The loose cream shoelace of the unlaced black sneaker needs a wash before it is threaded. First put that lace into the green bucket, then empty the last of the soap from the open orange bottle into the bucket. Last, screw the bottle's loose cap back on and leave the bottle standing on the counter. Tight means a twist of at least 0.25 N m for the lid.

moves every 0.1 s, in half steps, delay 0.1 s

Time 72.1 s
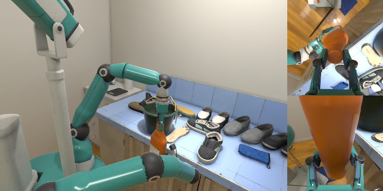C522 R530666440444523580582500557060e513612363 L529618441500600500504500600038e459558460

L498506502500596500500
L497506504500596500500
L499506504500596500500
L500506502500596500500
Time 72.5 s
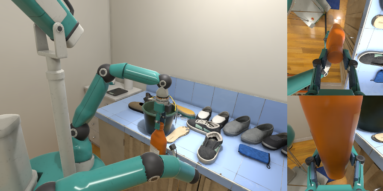C522 R530666440444523580582500557060e513612363 L529618441500600500568500573038e459557460

L500506502500598500500
L500508502500598500500
L500506502500596498500
L500506502500594498500
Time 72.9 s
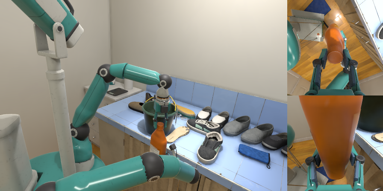C522 R530666440444523580582500557060e513612363 L529618441500600500599500510038e460558460

L500506502500578498500
L500506502500558500500
L500506502500548500500
L500506502500546498500
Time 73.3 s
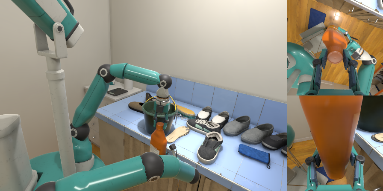C522 R530666440444523580582500557060e513612363 L529618441499600500591500459038e460558460

L500506502500546498500
L500506502500546498500
L500506502500546500500
L500504502500546500500
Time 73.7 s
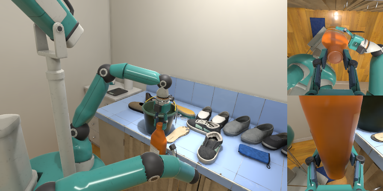C522 R530666440445523580582500557060e513611363 L530618441500600500574500432038e460558460

L498506502500536500500
L498506502500526500500
L498506502500520500500
R500498502500500500500 L500498502500492500500
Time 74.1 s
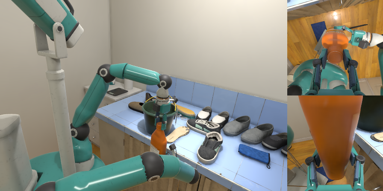C522 R530666440445523580583500556060e513611363 L530618441500600500557500418038e460558460

hold
L498500502500494500500
hold
hold
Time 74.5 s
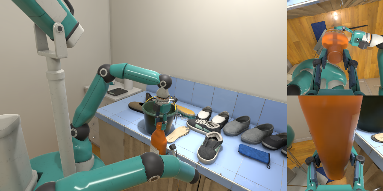C522 R530666440444523580582500557060e513611363 L530618441500600501561500421038e460558460

hold
hold
hold
hold
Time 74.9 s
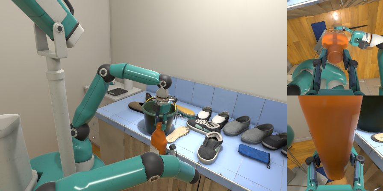C522 R530666440445523580582500557060e513611363 L530618441500600501561500420038e459558460

hold
hold
hold
L499500504500496502500
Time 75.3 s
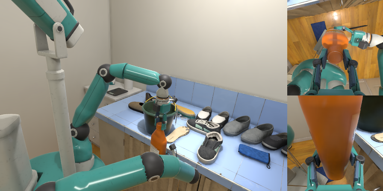C522 R530666440445523580582500557060e513611363 L530618441501600501561500420038e459558460

hold
R502500502500502500530
hold
L498498502
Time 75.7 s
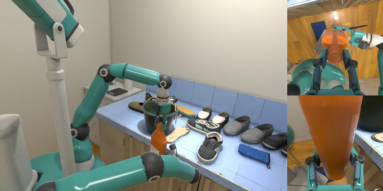C522 R530666440444523580582500557061e513612363 L530619441500600501561500421038e460558460

hold
hold
hold
L500498502500502498500
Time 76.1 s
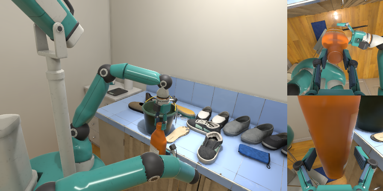C522 R530666440445523580583500556090e513611363 L530618441500600501562501422038e460558460

hold
R505498493
R515498476
R528500459 L492496513
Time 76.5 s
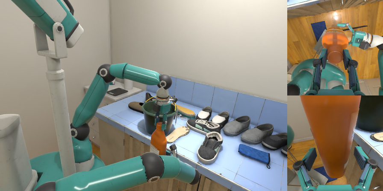C522 R531666439445523580583500556090e513611362 L530618441500600501561500421038e460558460

R533500446 L477490533
R528498437 L462484556498498500500
R517498432 L450482572498494500500
R507498430 L445484580500486502500
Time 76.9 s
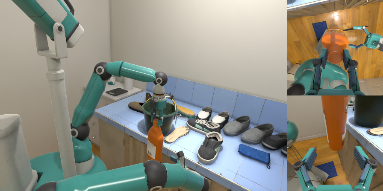C522 R538666426445523581583500556090e514613356 L524616449501600500562500422038e454556463

R502498438 L443490583502474502500
R501498450 L443496583502466502500
R499500462 L443498583500464500500
R497498475 L442498585500464500500
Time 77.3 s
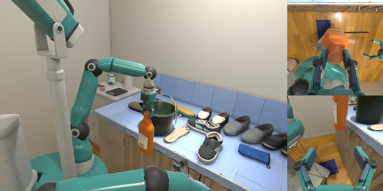C522 R538666413445523581583500556090e515612347 L512615467500600500577500436038e441554470

R497498490 L444498585502464500500
L448498588502464502500
L450498592502464502500
L455498597502464502500
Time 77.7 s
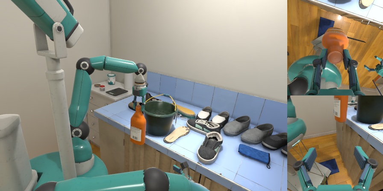C522 R538666410445523581583500556090e515611344 L500615485500600500591500459038e430553472

L459498599502466500500
L466498602502470500500
L472498605502474500500
L478500608500476502500
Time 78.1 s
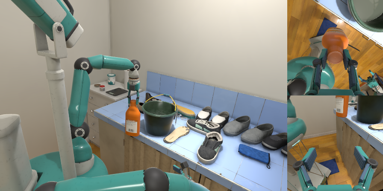C522 R538666411445523580583500556090e515611344 L491614506500600500598500482038e427554474

L484500609500476502500
L488500609502478500500
L490500610504480501500
L492500610502482500500
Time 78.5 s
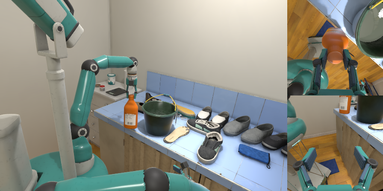C522 R538666411445523581583500556090e515611344 L487614529500600500600500500038e434557480

L494500610502482500500
L494502606502482500500
L495502598502482500500
L496510580500486500500
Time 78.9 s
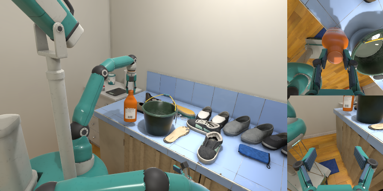C522 R538666411445523581583500556090e515611344 L485614552499600500599501513038e443567493

L498526558500490500500
L499538536
L500542516502498500500
L501536504
